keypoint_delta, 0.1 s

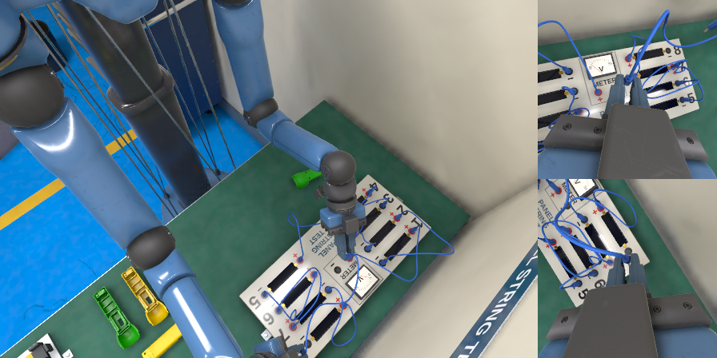R 61 837 -26, 53 83 19, 34 0 -94, 11. L 184 815 197, 16 74 -65, -94 -8 -32, 12. Base. Camera 1011, -1 90 44, 100 1 0

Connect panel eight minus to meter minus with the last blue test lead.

R506535498502501493495501514 L503538497517503508495498499 B500500500
